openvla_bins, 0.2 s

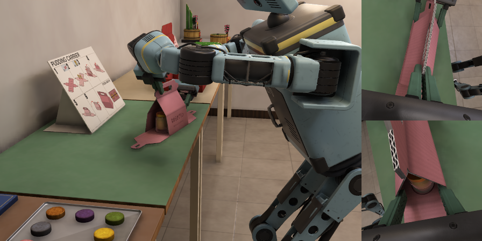R -16 -52 1726, -30 84 -46, -91 -11 40, 55. L -76 -108 1573, 25 63 74, 91 12 -40, 4. Base. Camera 517, 0 -96 -29

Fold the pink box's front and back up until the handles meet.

128 128 128 129 128 128 175 128 129 129 128 128 128 0 128 128 128
